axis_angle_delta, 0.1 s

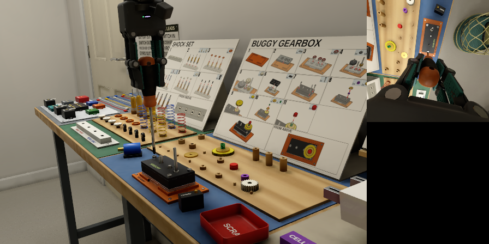R 729 -13 205, 0 0 -100, -90 43 0, 30. Camera 213 -557 291, 73 64 -24, 65 -76 -6

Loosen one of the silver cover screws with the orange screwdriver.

position: 0.0 0.0 0.0; rotation: 0.00 0.00 -1.00 25.5; gripper: 2.1
